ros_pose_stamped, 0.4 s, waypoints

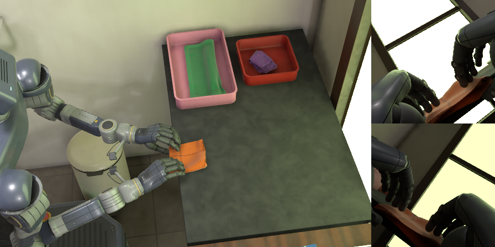R 500 -4 4, 78 30 -55, 51 19 84, 26, tips 15 24 124, 21 64 126, 4 66 126, -12 68 121, -28 70 110. L 501 78 2, 78 -31 -55, -51 20 -84, 28, tips 15 -24 124, 21 -67 125, 4 -66 125, -13 -64 122, -28 -68 109. Base. Camera 485 -957 1429, 4 62 -78, 99 -12 -5
right_pose: {position: {x: 0.5004, y: -0.0036, z: 0.0038}, orientation: {x: 0.501, y: 0.723, z: 0.392, w: 0.271}}
right_gripper: {position: 0.0256}
right_thumb: {thumb_x: 0.0155, thumb_y: 0.0243, thumb_z: 0.1245}
right_index: {index_x: 0.0214, index_y: 0.0642, index_z: 0.1257}
right_middle: {middle_x: 0.0045, middle_y: 0.0657, middle_z: 0.1256}
right_ring: {ring_x: -0.0123, ring_y: 0.0678, ring_z: 0.1212}
right_little: {little_x: -0.0280, little_y: 0.0704, little_z: 0.1095}
left_pose: {position: {x: 0.5005, y: 0.0780, z: 0.0022}, orientation: {x: -0.496, y: 0.726, z: -0.393, w: 0.267}}
left_gripper: {position: 0.0276}
left_thumb: {thumb_x: 0.0150, thumb_y: -0.0240, thumb_z: 0.1241}
left_index: {index_x: 0.0211, index_y: -0.0672, index_z: 0.1252}
left_middle: {middle_x: 0.0039, middle_y: -0.0660, middle_z: 0.1253}
left_ring: {ring_x: -0.0127, ring_y: -0.0640, ring_z: 0.1220}
left_little: {little_x: -0.0279, little_y: -0.0677, little_z: 0.1093}
base: {forward: 0.0000, left: 0.0000, turn_left: 0.000}

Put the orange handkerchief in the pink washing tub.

right_pose: {position: {x: 0.4973, y: -0.0018, z: 0.0070}, orientation: {x: 0.501, y: 0.723, z: 0.392, w: 0.270}}
right_gripper: {position: 0.0098}
right_thumb: {thumb_x: 0.0150, thumb_y: 0.0320, thumb_z: 0.1245}
right_index: {index_x: 0.0214, index_y: 0.0540, index_z: 0.1258}
right_middle: {middle_x: 0.0045, middle_y: 0.0562, middle_z: 0.1256}
right_ring: {ring_x: -0.0123, ring_y: 0.0613, ring_z: 0.1212}
right_little: {little_x: -0.0275, little_y: 0.0612, little_z: 0.1095}
left_pose: {position: {x: 0.4977, y: 0.0771, z: 0.0061}, orientation: {x: -0.496, y: 0.727, z: -0.394, w: 0.267}}
left_gripper: {position: 0.0152}
left_thumb: {thumb_x: 0.0151, thumb_y: -0.0303, thumb_z: 0.1241}
left_index: {index_x: 0.0211, index_y: -0.0607, index_z: 0.1252}
left_middle: {middle_x: 0.0039, middle_y: -0.0579, middle_z: 0.1253}
left_ring: {ring_x: -0.0127, ring_y: -0.0543, ring_z: 0.1216}
left_little: {little_x: -0.0275, little_y: -0.0585, little_z: 0.1093}
base: {forward: 0.0002, left: -0.0001, turn_left: 0.000}
